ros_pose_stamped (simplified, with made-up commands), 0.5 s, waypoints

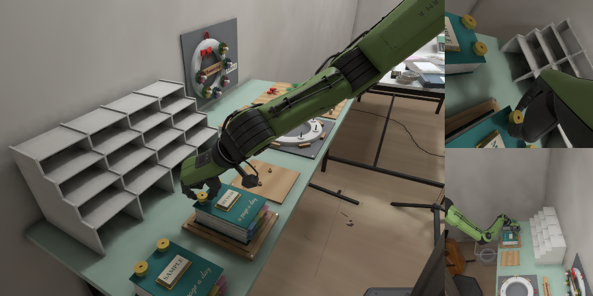R 431 -539 81, -20 -23 -95, 71 -71 2, 10, tips 15 29 124, 16 64 125, 6 43 73, -10 40 64. Base. Camera 719 -131 518, -56 -64 -53, -73 68 -5
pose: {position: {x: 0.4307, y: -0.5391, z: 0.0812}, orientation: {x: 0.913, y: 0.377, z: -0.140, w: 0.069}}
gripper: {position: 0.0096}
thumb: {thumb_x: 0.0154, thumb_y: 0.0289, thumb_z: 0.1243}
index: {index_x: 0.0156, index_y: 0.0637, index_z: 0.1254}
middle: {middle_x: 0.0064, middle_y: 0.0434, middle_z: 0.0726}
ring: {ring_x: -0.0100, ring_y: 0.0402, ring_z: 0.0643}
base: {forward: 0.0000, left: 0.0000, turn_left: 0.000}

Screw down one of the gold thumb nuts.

pose: {position: {x: 0.4292, y: -0.5406, z: 0.0813}, orientation: {x: 0.976, y: 0.208, z: -0.040, w: 0.041}}
gripper: {position: 0.0000}
thumb: {thumb_x: 0.0165, thumb_y: 0.0421, thumb_z: 0.1206}
index: {index_x: 0.0175, index_y: 0.0505, index_z: 0.1214}
middle: {middle_x: 0.0065, middle_y: 0.0435, middle_z: 0.0670}
ring: {ring_x: -0.0100, ring_y: 0.0407, ring_z: 0.0586}
